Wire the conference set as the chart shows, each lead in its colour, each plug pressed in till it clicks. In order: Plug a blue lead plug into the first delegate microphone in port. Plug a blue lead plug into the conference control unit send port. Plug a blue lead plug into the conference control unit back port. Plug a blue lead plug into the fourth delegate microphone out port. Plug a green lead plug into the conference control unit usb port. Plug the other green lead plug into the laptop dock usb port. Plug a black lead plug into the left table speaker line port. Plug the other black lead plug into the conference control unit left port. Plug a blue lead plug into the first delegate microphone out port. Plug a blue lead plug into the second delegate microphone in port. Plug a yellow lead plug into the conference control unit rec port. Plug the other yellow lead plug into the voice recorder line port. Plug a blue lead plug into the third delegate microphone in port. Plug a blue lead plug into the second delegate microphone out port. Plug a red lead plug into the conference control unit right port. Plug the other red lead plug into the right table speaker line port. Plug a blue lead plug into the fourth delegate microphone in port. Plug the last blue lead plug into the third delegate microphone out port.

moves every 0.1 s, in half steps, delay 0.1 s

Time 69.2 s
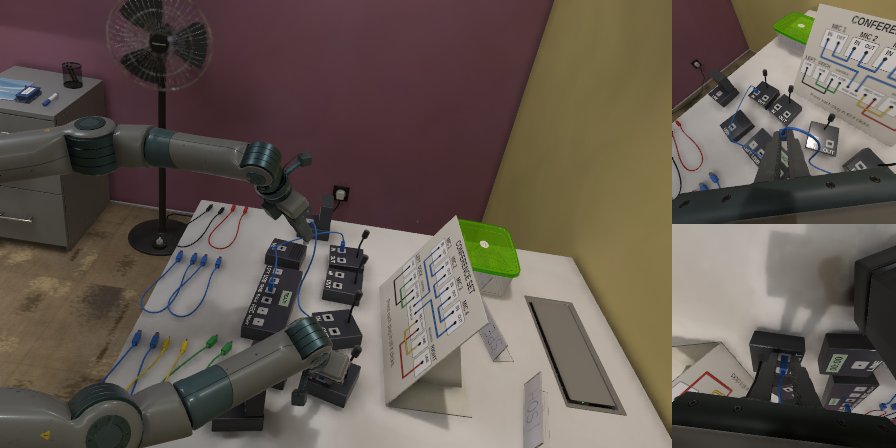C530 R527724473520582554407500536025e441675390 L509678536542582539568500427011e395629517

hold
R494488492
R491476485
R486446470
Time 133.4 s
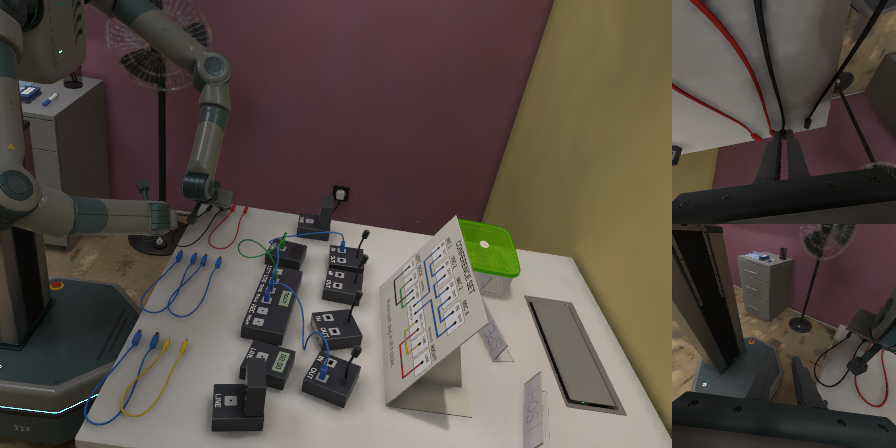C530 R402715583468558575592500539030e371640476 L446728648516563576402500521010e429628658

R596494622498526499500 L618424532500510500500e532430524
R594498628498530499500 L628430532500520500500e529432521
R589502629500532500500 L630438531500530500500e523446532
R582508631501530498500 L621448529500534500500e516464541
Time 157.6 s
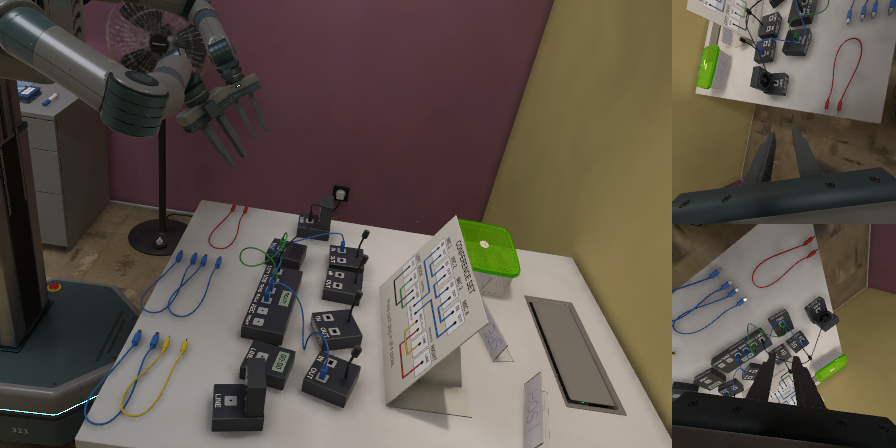C530 R461659583558581503558456568030e422597497 L466678676554582481417548471030e390604761

B490468516
R497500497 B488462519
B486457521
B485451524
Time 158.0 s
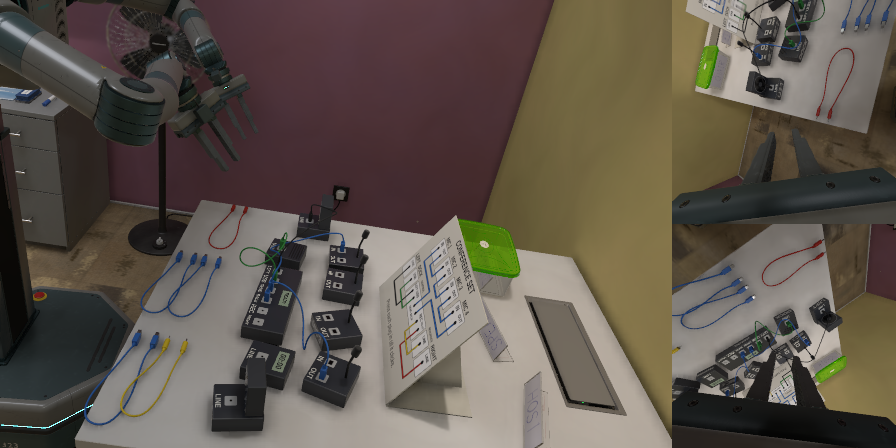C530 R457659575558581506555456571030e423597488 L458677668555582484419548467030e379604751

B483447527
B482442529
B481439530
B481435532
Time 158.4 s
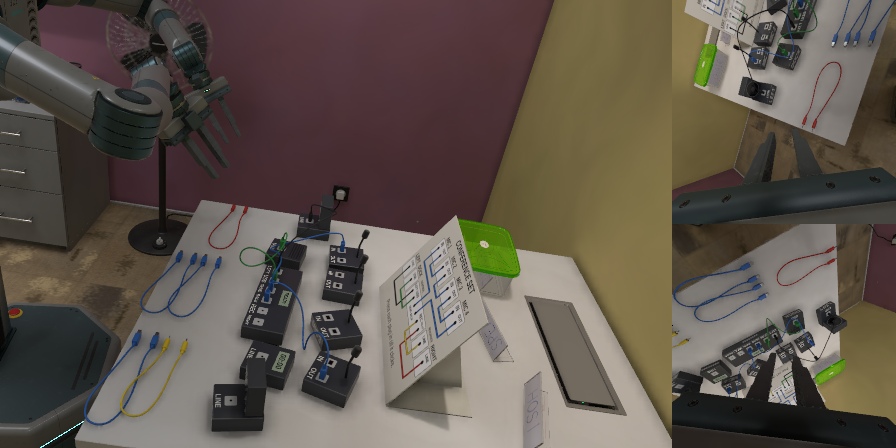C530 R453659564558581510549456575030e426597475 L446677656556582489422548460030e362604733

B480433533
B479431534
B479430535
B479429535
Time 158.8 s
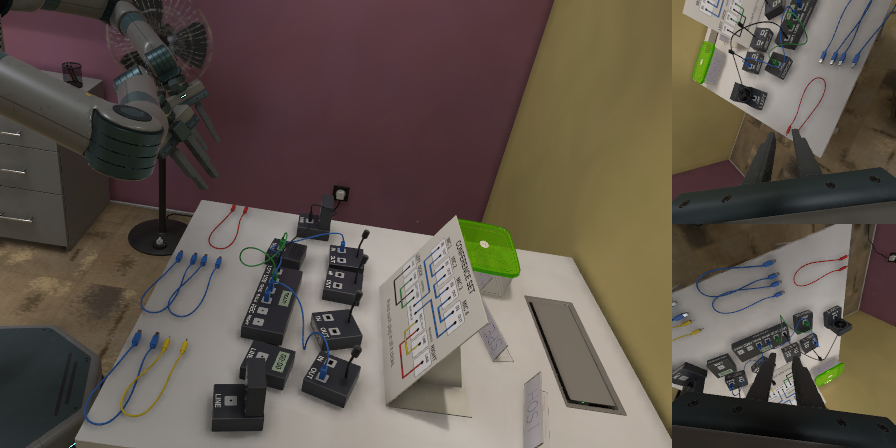C530 R449659548556581516541456580030e430597458 L433677639557582494426548453030e342604709

B479429535
B479430534
B479432534
B480434533
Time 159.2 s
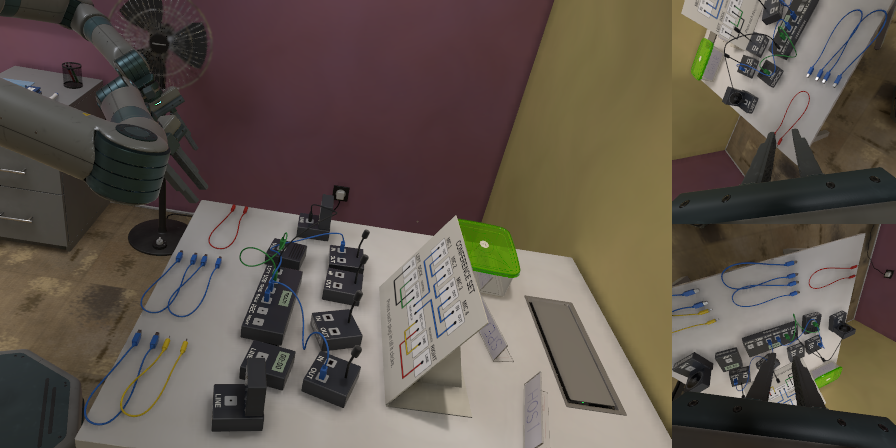C530 R447659532554581522533456584030e438597440 L421677621557582500431548445030e323604680

B481436532
B481439530
B482443528
B484448526
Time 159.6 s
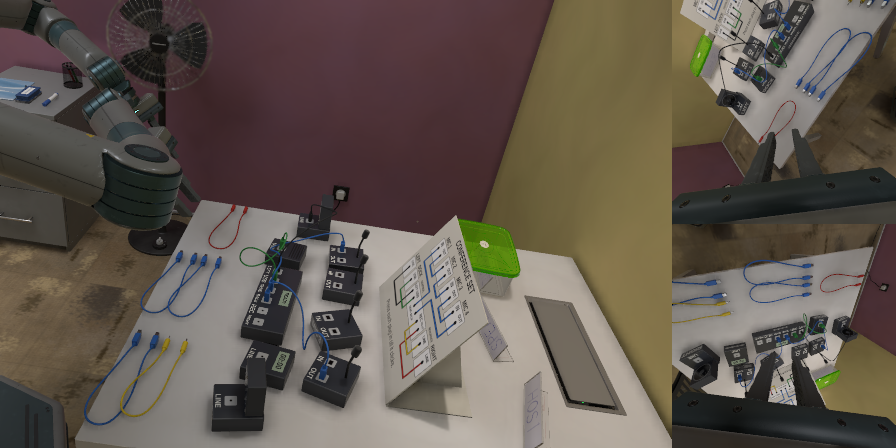C530 R446659517552581527525456586030e446597425 L412677604557582506437548439030e308604653

B486453523
B487458521
B488463518
B490469515
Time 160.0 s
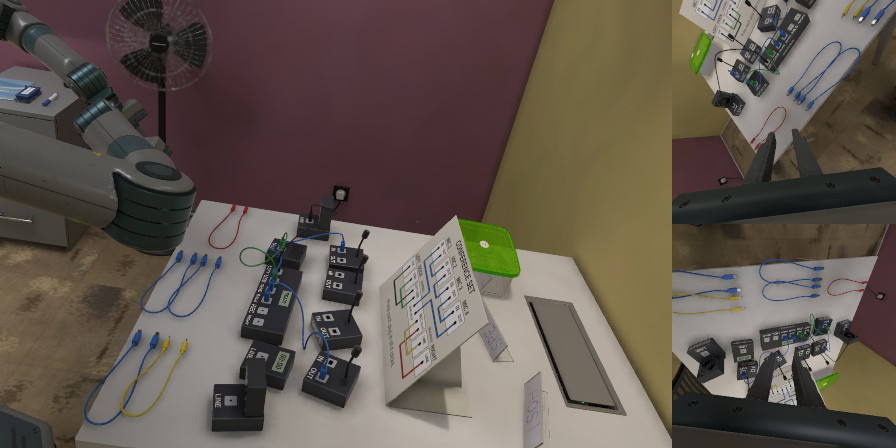C530 R446659507550581530519456588030e453597414 L406677590556582510441548435030e300604632

B492476512
B494483509
B496489506
hold
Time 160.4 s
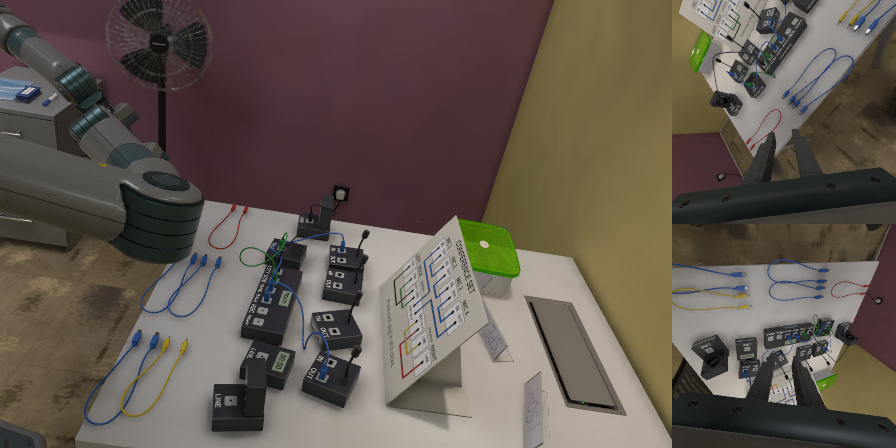C530 R446659501549581532516456588030e456597408 L404677584556582512443548433030e295604620

hold
hold
R497498500503502503500 L497500497504502501500
R499496502509506505500 L497504495512506502500
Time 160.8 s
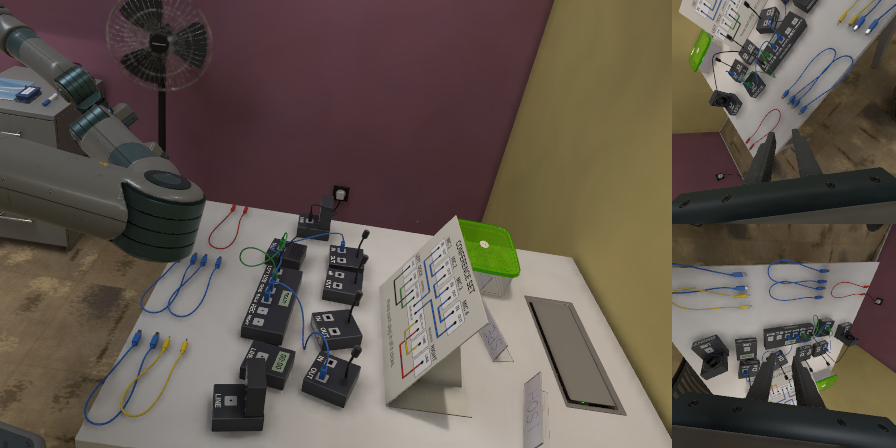C530 R446659502549581532516456588030e457597408 L404677584556582511443548433030e295604619

R501494508521516512500 L495514491528512507500
R502490517534524522500 L493526489542520511500
R504488527548534534500 L495538483559528520500
R508486532554540541500 L500544482567532526500
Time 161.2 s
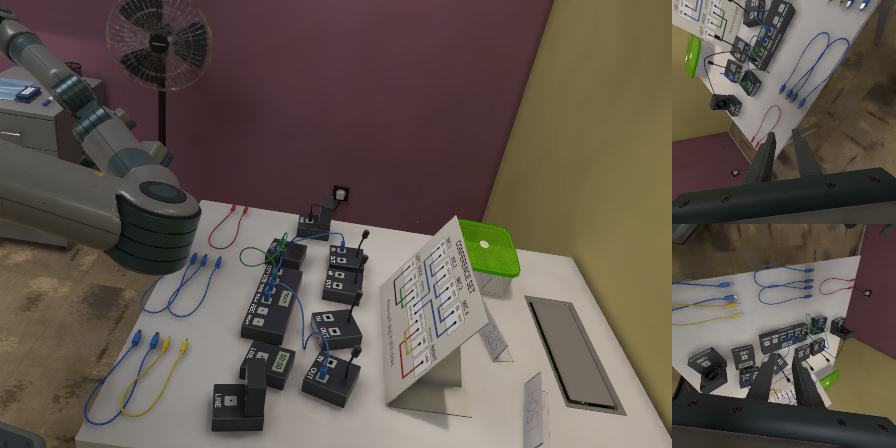C530 R446658504545581538529446579030e456599405 L403681583553582521436556448030e299606618

R511486534556542548500 L506546477570534531500
R515484535558542552500 L513546474570532534500e639536453
R517486537555542555500 L520546472567530539500e649532441
R518484538553542559500 L527546470564528542500e652530428
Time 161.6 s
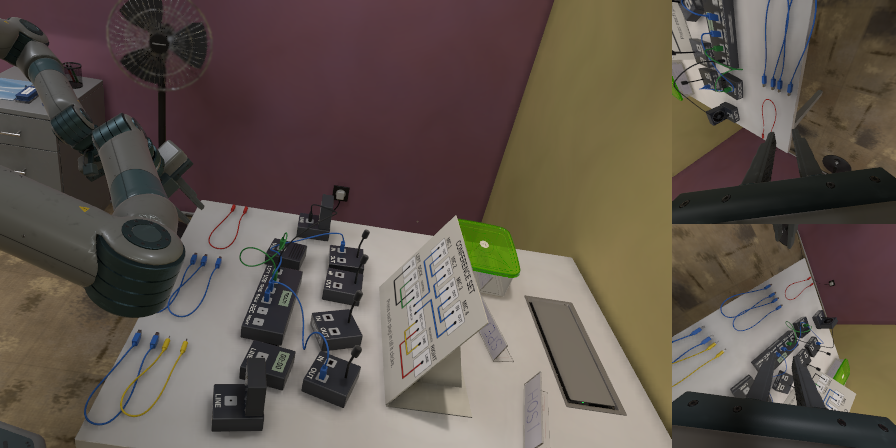C530 R449656511534577555564439547030e453608394 L404690579545577545418556487030e318613613

R522484539549540563500 L534548468560526544500e649530415
R525484539548538565500 L541552466556524545500
R531482541545534568500e482532478 L553556460553522546500
R539480544541532567500e487526487 L564560456547520546500
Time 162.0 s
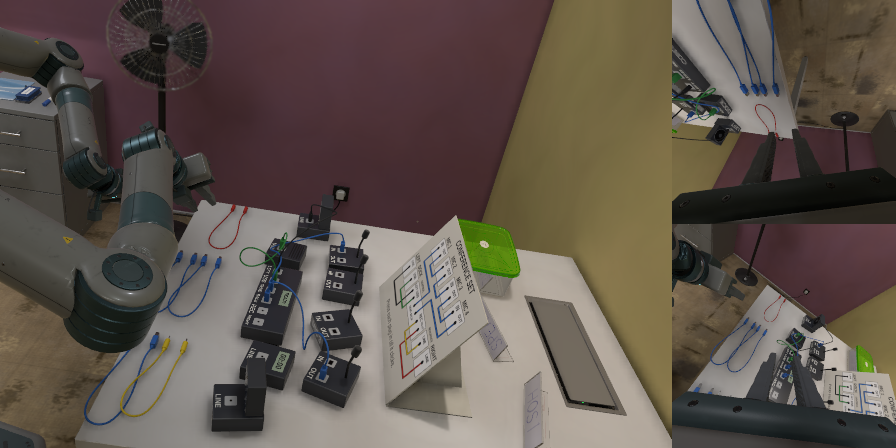C530 R453654518521568570591461511030e449615387 L411699574535568565406530518030e344619599

R552478547535528562500 L580568449540516540500
R557482547526522550500 L591574448529510531500
R563482543516512531500 L592576451516506518500
R561486536509506515500 L587570460
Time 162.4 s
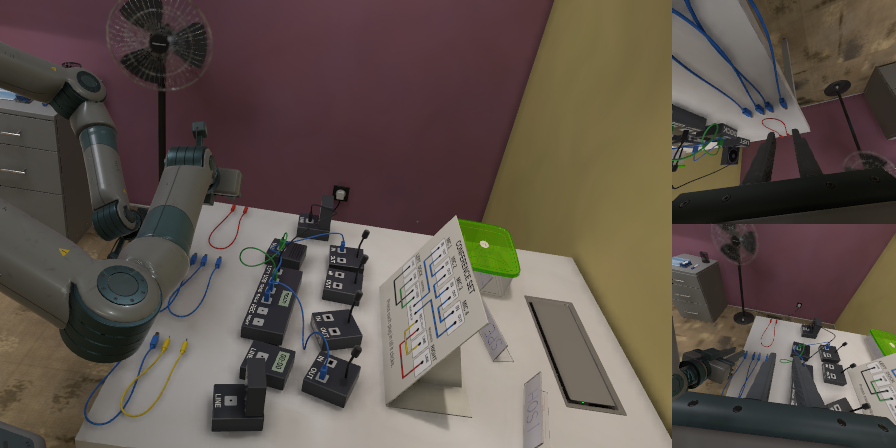C530 R463651526509559580600496491030e448619387 L426711565526557578405502530030e366626575

R553486527 L566562476
R538490520 L546548488
R524494512 L524532496
R513496506 L510516500
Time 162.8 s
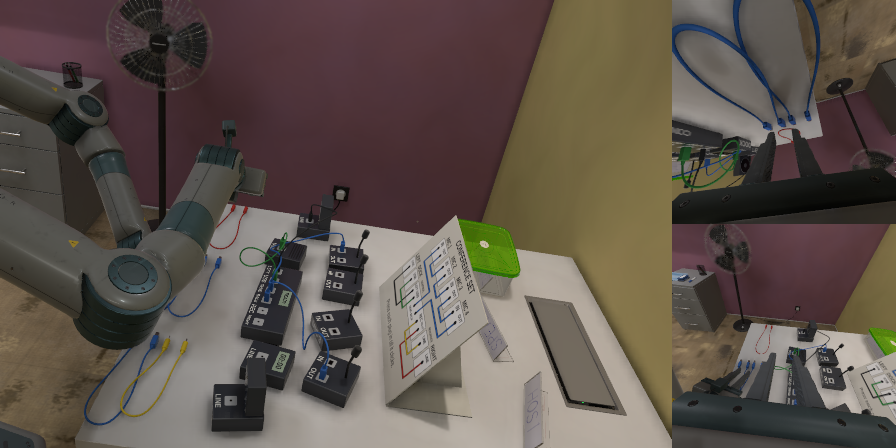C530 R472649530508557582599501490030e449618392 L437722561525557579405499531030e372634558

L502506501
hold
hold
hold
hold
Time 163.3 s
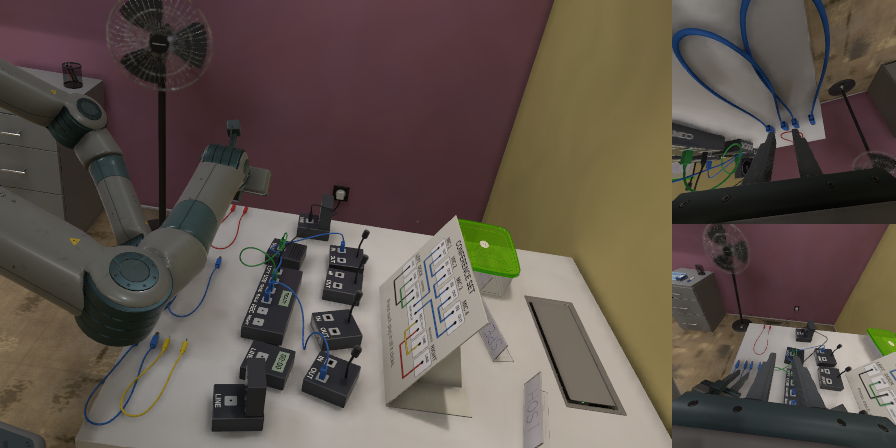C530 R474649531508557581599500490030e450618393 L438724561525557578405500531030e372635557

hold
hold
hold
L496498502
R495496503 L496498505
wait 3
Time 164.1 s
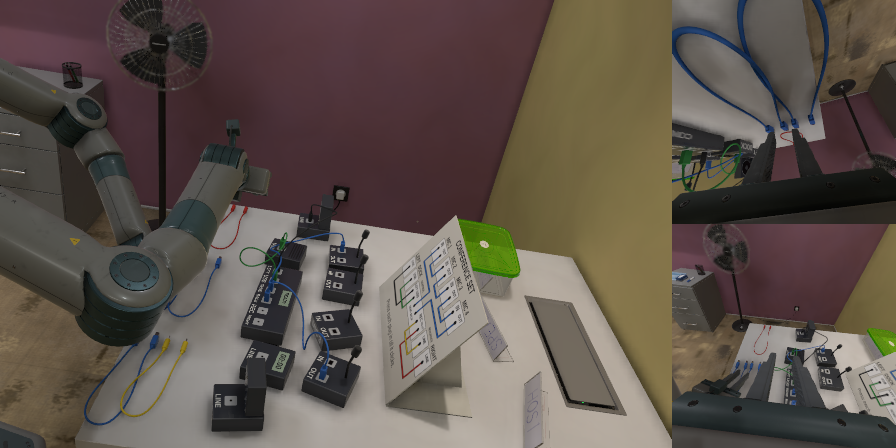C530 R473649531508557581599500489030e450618393 L438724561526557578405500531030e372635557

hold
L499496507498500499491
L503498518498498499500
L510502539500490500500
L517510552500480500500
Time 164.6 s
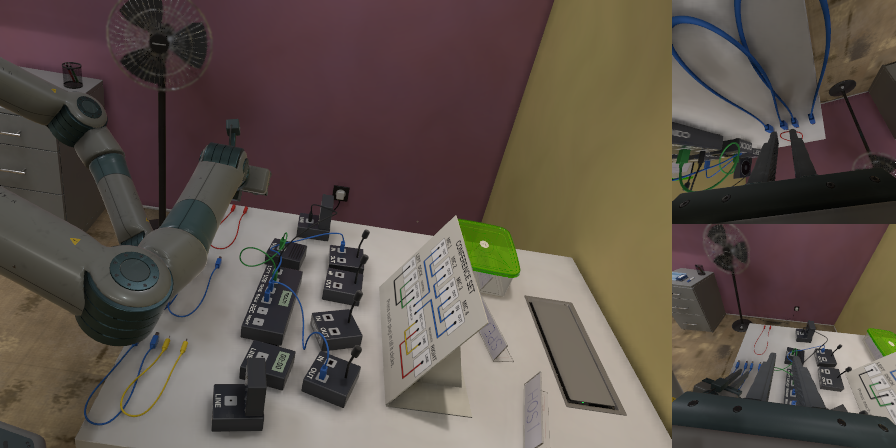C530 R473649531508557581599500490030e450618393 L439724563525558578405500531021e372635558

L519522556500470500500
L514530555498464499500
L507536545498468499500
L503538534500476500500
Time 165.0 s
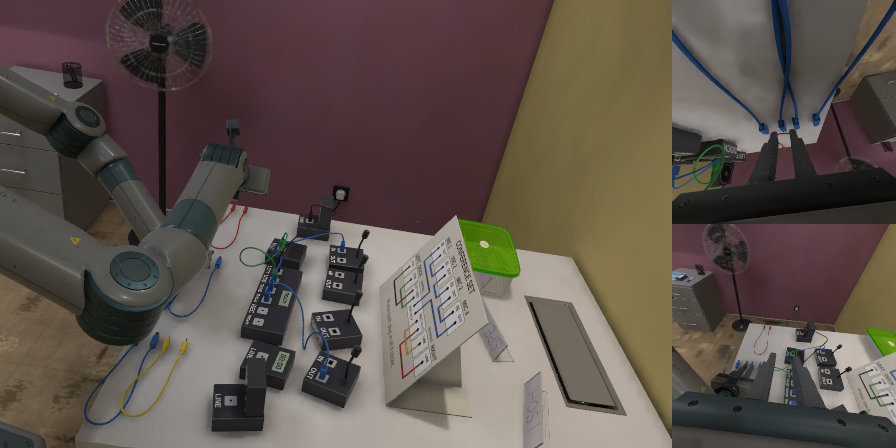C530 R473649531508557581599500489030e450618393 L442728573510558581401500512021e373637550

L499532520
L494528513
L488528511
hold
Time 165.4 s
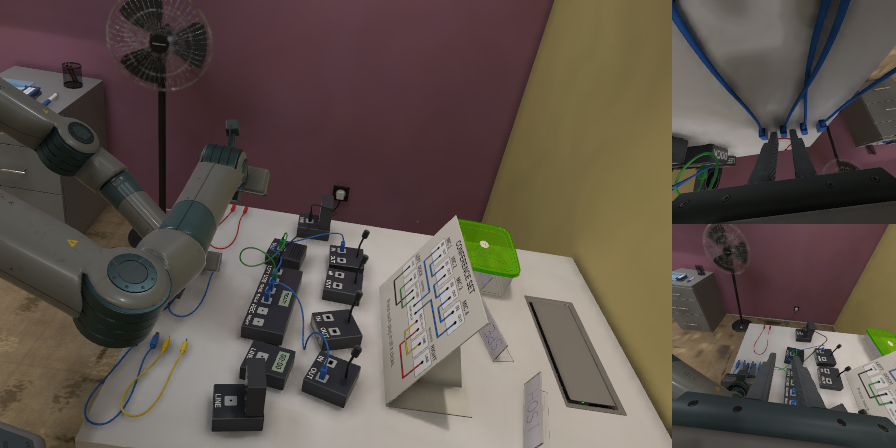C530 R473649530509557582599500489030e450618393 L443733576503557582400499504021e375641536

L497502503500500497480
L496502505498500499500
hold
L494502501
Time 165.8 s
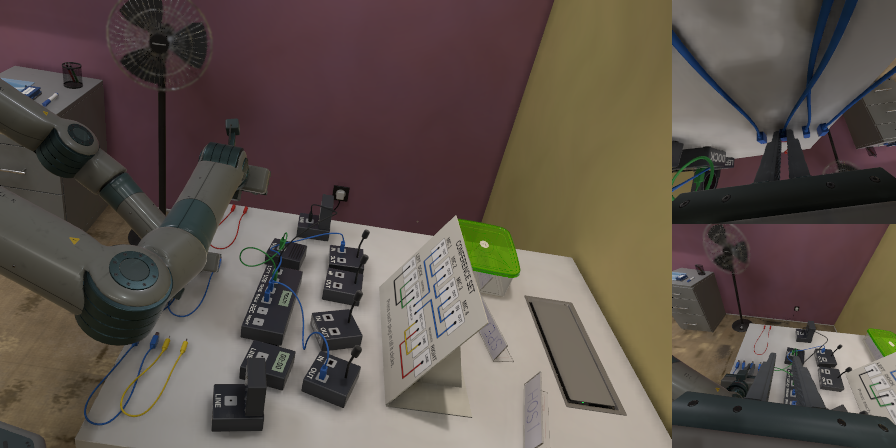C530 R473649531508557581599500490030e450618393 L443733577504557582400500504011e375642536

hold
hold
hold
L494498501
R493498502 L494490501
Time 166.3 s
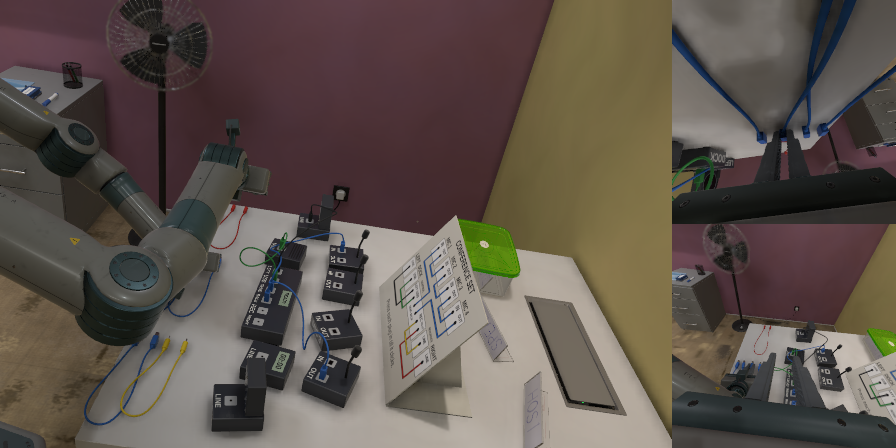C530 R473649531508557581599500490030e450618393 L443733577504557582400500504011e375642537

R479498506 L489474501
R458500510 L482456503
R425510522 L462442508e494460593
R398524533 L445440514500500500500
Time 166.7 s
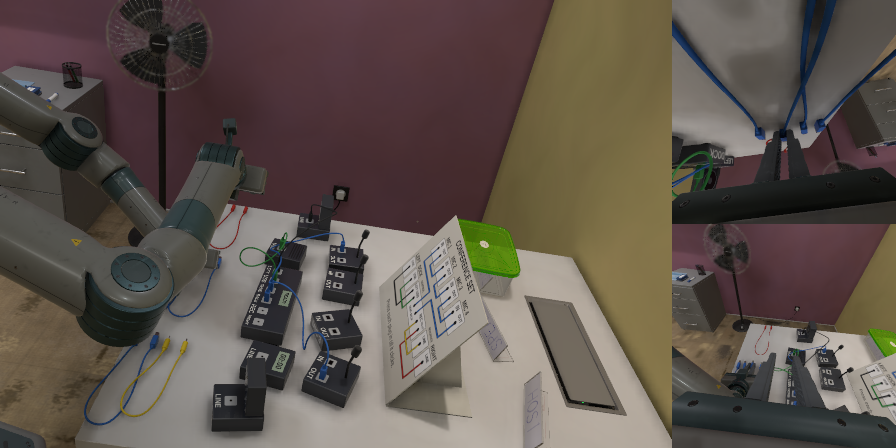C530 R471649532508557581599500489030e449618394 L442730577504558582400500505011e374640544

R384546545500502500500 L433444525500508500500
R386564552500504500500e470576553 L431454534499520502500
R399586554500506500500e459586560 L439466543496538502500
R416602556501508498500e448592561 L452478546496554502500
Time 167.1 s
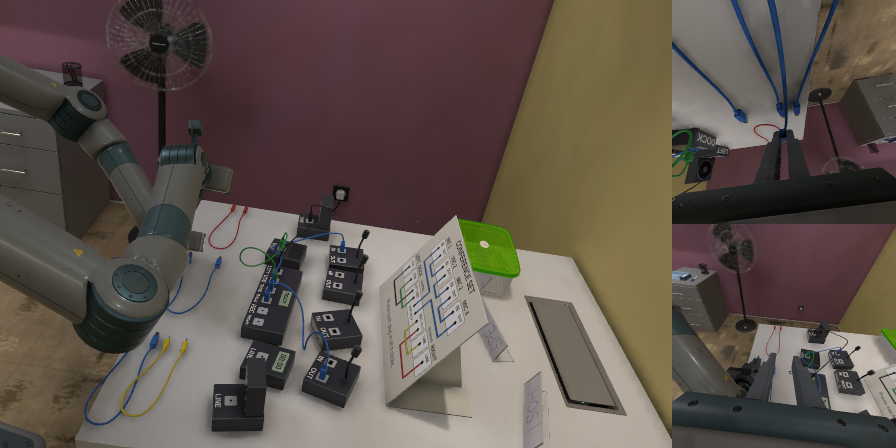C530 R452656539509557581599500489030e446628400 L432721580509558581401501510011e369632566

R439620556501508498500e440594557 L469488547497566500500
R461632554501508498500e437590555 L483498543500568500500
R485640550500506500500e441576550 L497510539501562498500
R503644544500506500500e447562550 L506516533503552500500e436496556
